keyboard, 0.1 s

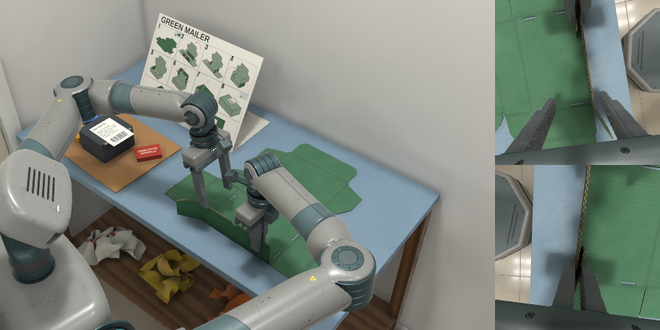R 28 1188 1008, -3 100 4, 66 -1 75, 9. L -80 1135 1132, 12 99 -9, -66 1 -75, 77. Base. Camera 1237, 0 67 74, 100 0 0

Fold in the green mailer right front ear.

R> x9 L> a23 f6 s13 i1 j1 x33
